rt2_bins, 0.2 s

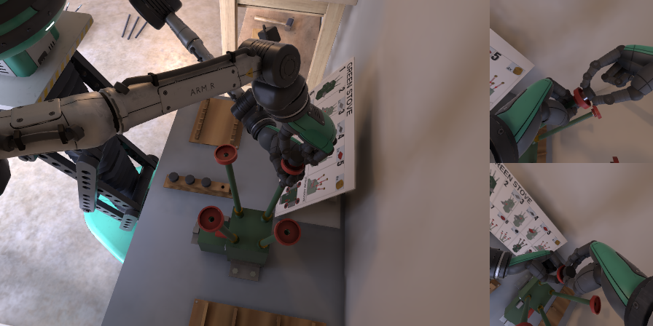R 563 -141 403, -15 -14 -98, 97 19 -17, 20, tips 14 30 124, 23 63 125, 6 66 125, -10 43 56, -22 42 51. L 556 -168 344, 1 -99 13, -99 1 14, 0, tips 16 -45 122, 24 -51 125, 5 -42 121, -10 -43 56, -22 -42 51. Base. Camera 511 -445 883, -7 49 -87, 99 17 2

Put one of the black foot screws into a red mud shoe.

0 128 128 128 119 114 53 242 128 128 128 128 128 128 128 128 128 128 128 128 128 128 128 128 128 128 128 128 128 255 128 128 128 128 128 128 128 128 128 128 128 128 128 128 128 128 128 128
